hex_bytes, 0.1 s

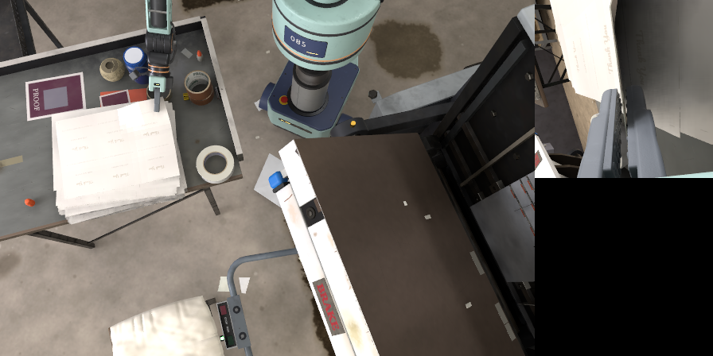R -360 1302 595, -14 61 -78, -14 76 63, 5. Camera 1381, 0 96 28, 100 0 0

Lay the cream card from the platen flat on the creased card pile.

8028057F9800800800AC9
